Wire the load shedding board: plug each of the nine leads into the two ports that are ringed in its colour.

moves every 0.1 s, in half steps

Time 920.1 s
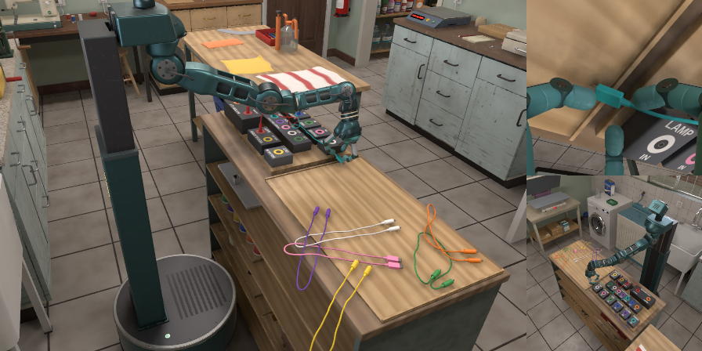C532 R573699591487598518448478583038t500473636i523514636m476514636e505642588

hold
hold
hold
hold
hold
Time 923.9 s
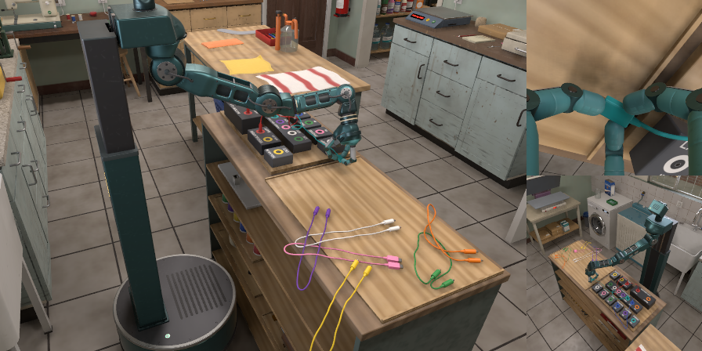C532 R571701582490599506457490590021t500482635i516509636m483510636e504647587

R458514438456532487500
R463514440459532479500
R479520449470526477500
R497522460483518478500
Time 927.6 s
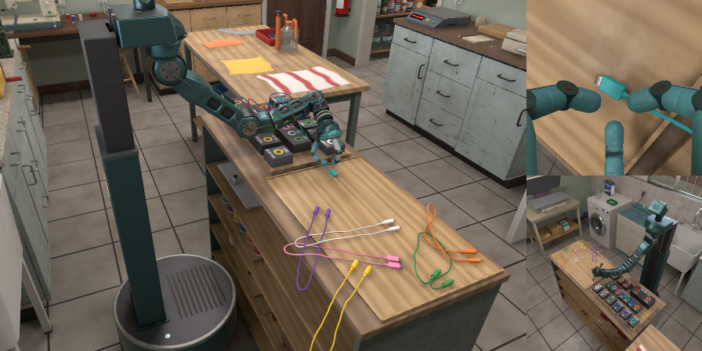C532 R563700574517589458466546582028t500478636i519511636m481511636e486672595

R499526491500472500500
R500530494
R501528496
R500520500500500500500
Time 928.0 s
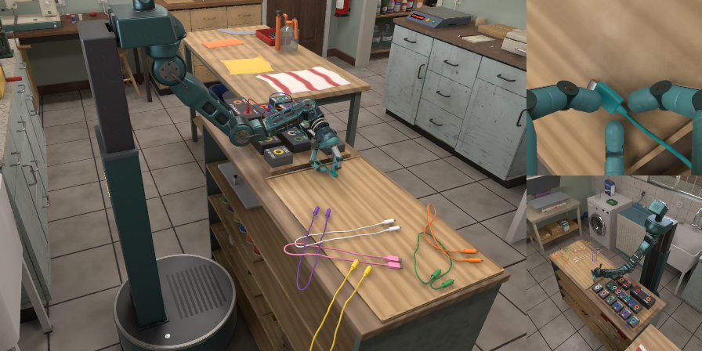C532 R563706572522589460456546577028t500478637i519511636m481511637e481677593

R500512500
hold
hold
hold
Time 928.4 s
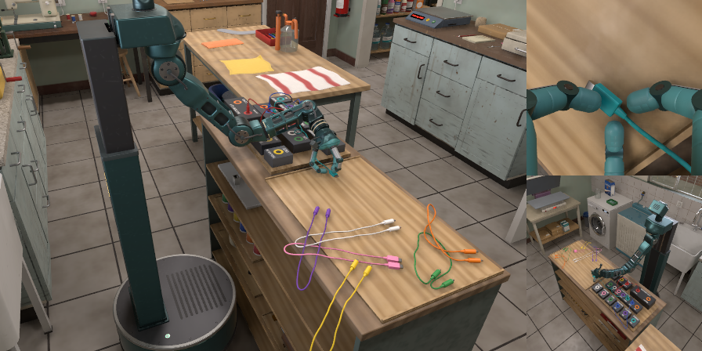C532 R563706572523589460456546577027t500478637i519511636m481511636e480677593

hold
Ri501501502
Rm498501502
R500506500
Rt500505500i497498501m503498501
Ri496498501
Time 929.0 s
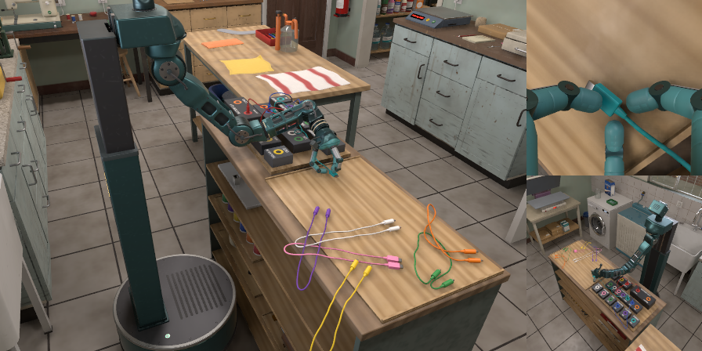C532 R563706572522589460456546577024t500480637i518510636m482510636e480677593

R500506500t500505500m504498501
Rt500504500i496498501m504498501
R500504500t500504500i496498500m504498500
Rt500499500i499500500m501500500
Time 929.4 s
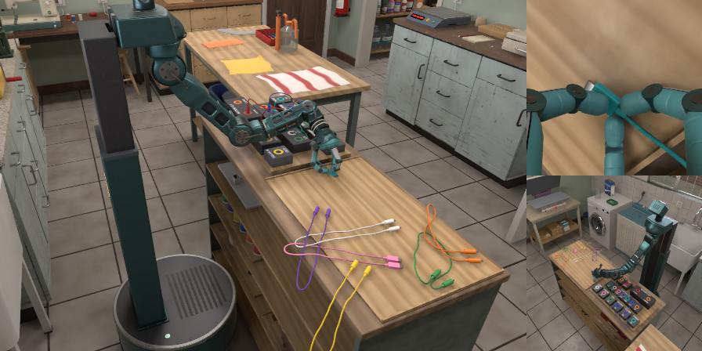C532 R563707573522589460456545577014t500485637i513508637m487508636e480677593

Rt500502498i497498498m503498498
Rt500504497i494496496m506496496
Rt500507496i491495494m509495494
hold
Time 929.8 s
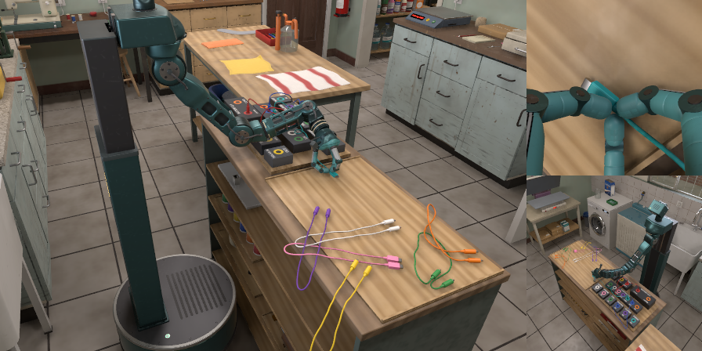C532 R563707573522589460456545577007t500489633i510506635m490506634e480677593

R500500500
R500496500
R500490500
R500486500t500501500i494496496m506496496
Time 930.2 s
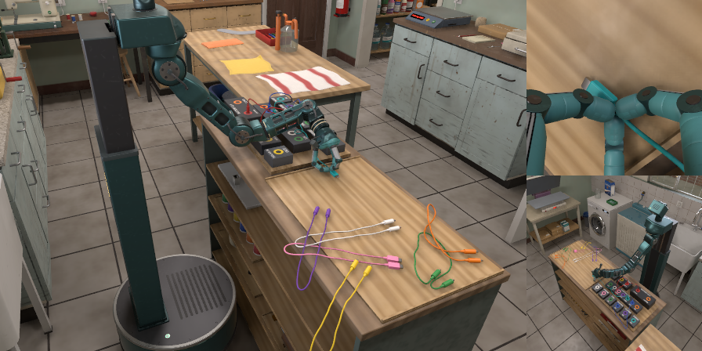C532 R563706572522589460456545577004t500491632i509505634m491505634e480677593

R500480500t500501501
R500476500
R500470500t500501501i493496496m507496496
R500466500t500502500
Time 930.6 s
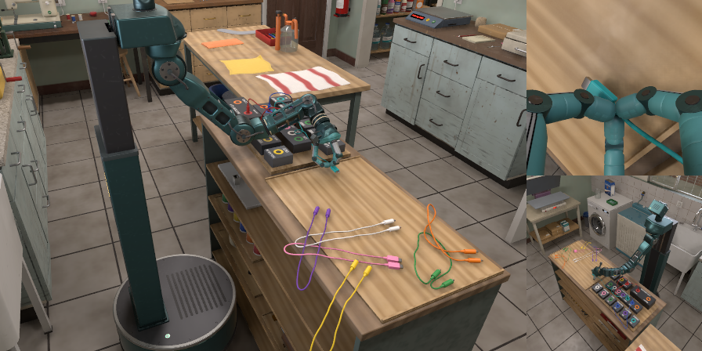C532 R563701572522589460456546577003t500492632i509505635m491505635e482676593

R500472500
R500486500t500502500i492496495m508496495
hold
Rt500502500
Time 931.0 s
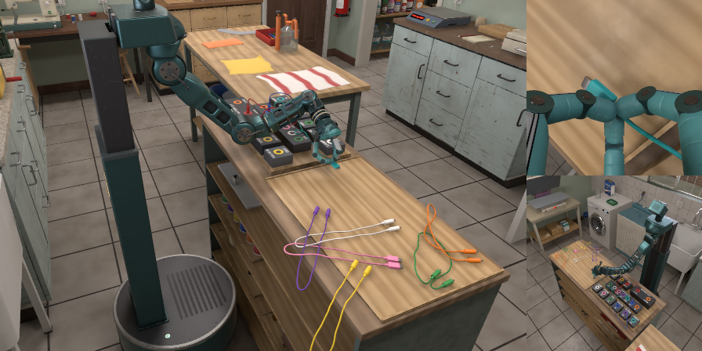C532 R563697573522589460456545577002t500493633i509505636m491505636e482675593

Ri492495494m508495494
R500496500
R500482500i491495494m509495494e500484500
R500466500e500466500
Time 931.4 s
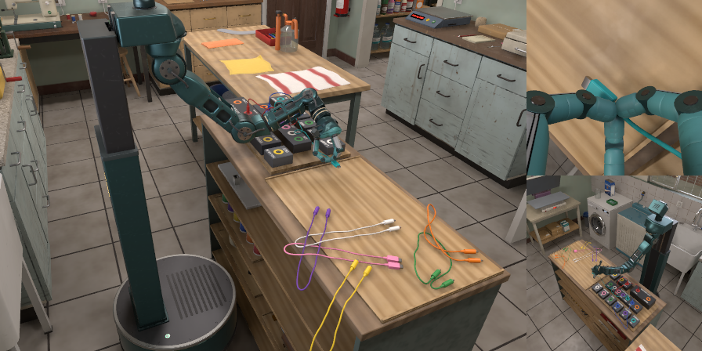C532 R564694573522589460456546577002t500493633i509505636m491505636e483674593

R500456500t500502499e500458500
R500454500t500503499e500460500
R500460500e500462500
R500476500e496466499
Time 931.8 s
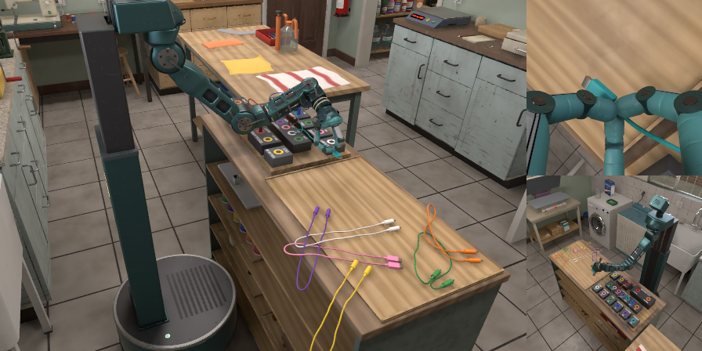C532 R564685573522589460456546577001t500494634i509505637m491505637e483665593

R500492500m509495493
Ri490494493
hold
hold
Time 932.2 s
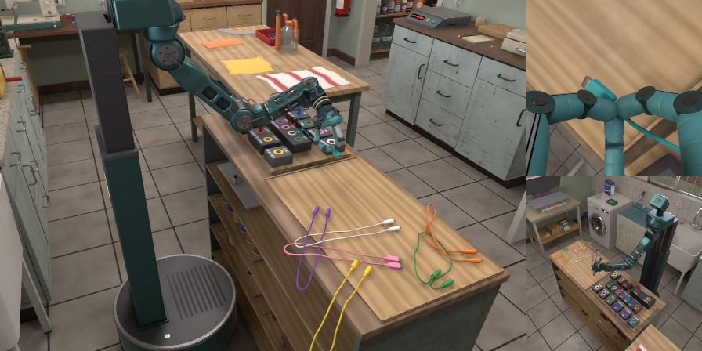C532 R564685572522589460456546577001t500494634i509505637m491505637e482663593

hold
R501474520506502490500t500504498i489493491m512493491
R502448539513506479500t500508495i484491486m516491486
R502432559519510469500t500509494i483490485m517490485
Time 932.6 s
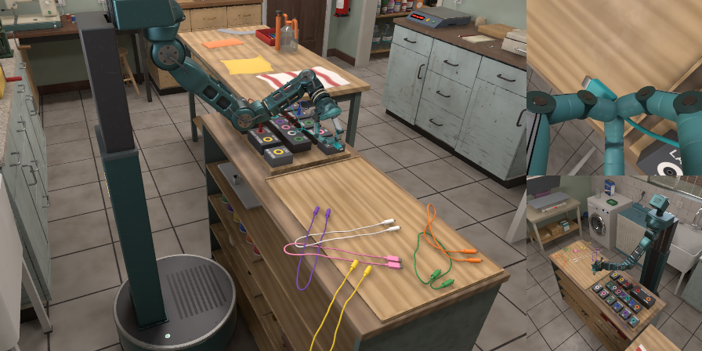C532 R564677578531589465463545582001t500494634i509505637m491505637e483662595

R502426572526510461500i482490484m518490484
R501424580533508455500
R497430583536506454500t500509494
R493440588539504455500
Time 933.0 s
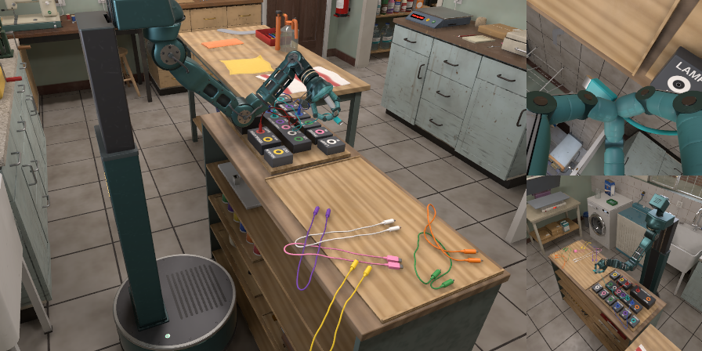C532 R565663594555581481480535592001t500494634i509505637m491505637e481662601

R489452593544502459500
R483462597547500463500
R479470597550498466500
R477480596553498469500
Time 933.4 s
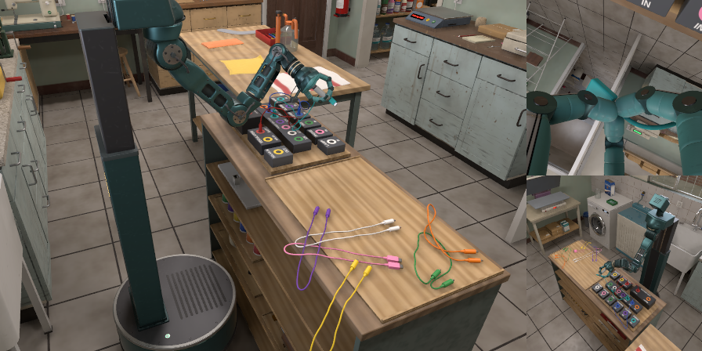C532 R561653619578561510486500599000t500495634i509505637m491505637e475664606

R474486597555498475500
R471490600558498480500
R470492602560500485500
R470498602562502490500
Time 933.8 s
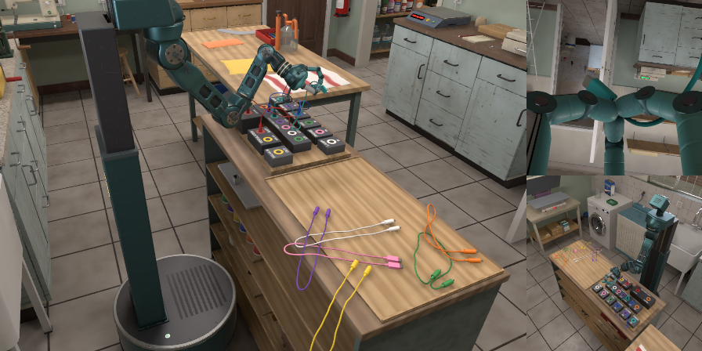C532 R555650642586539532484460590000t500495634i509505637m491505637e468668610

R468500603562504495500
R465502604559506502500
R465504604559508508500
R465506604556510511500
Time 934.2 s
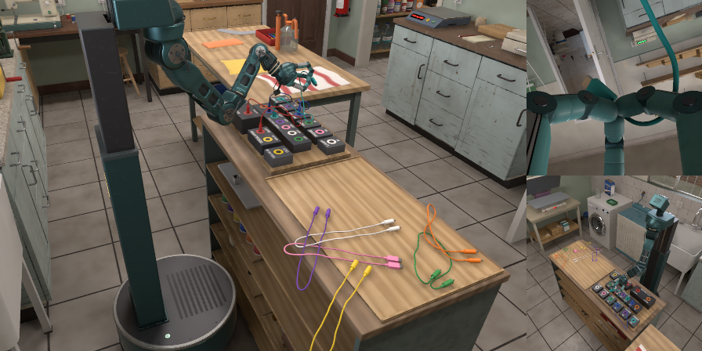C532 R548651665588524542490424565000t500495634i509505637m491505637e462668616

R462508606552512516500
R461512605548514521500
R459516602542514525500
R456524599534514528500
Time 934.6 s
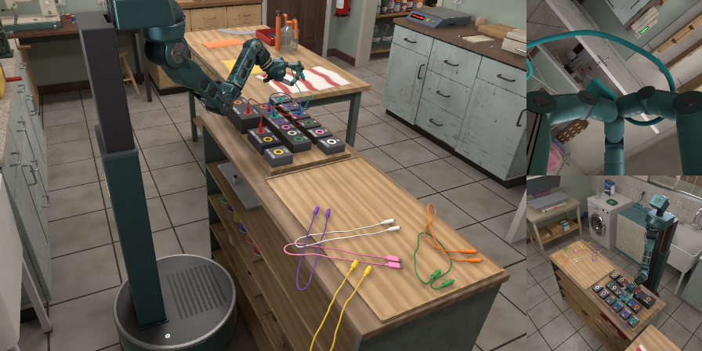C532 R539654688588524540509407536000t500495634i509505637m491505637e460663626

R453530596528514533500
R450542588520512536500
R448554578511510537500
R449564568504508538500
